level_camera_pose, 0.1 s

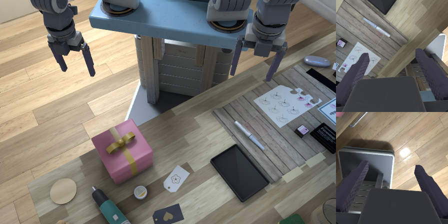R -274 629 581, 0 100 0, -98 0 22, 80. L 212 543 488, 0 100 0, -97 0 22, 80. Camera 844, 0 83 56, 100 0 0
R432657395500600500402500522080 L553636372500600500403500522080

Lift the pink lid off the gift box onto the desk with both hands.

R432664395 L553642372
